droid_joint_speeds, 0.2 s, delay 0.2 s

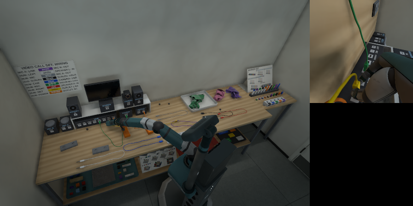R joints -24 61 54 1 -65, 844 327 46, 78 -25 -58, 33 94 4, 3, tips 15 34 124, 16 59 126, 6 45 63. Torso joints 475. Base. Camera -285 706 1282, 58 -48 -66, -62 -78 3

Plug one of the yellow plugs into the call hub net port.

[0.01, 0.07, -0.14, 0.09, -0.03, 1.00, 0.000, 0.000, 0.000, 0.000, 0.000, 0.000, 0.000, 0.000, 0.000, 0.000, 0.000, 0.000, 0.00]
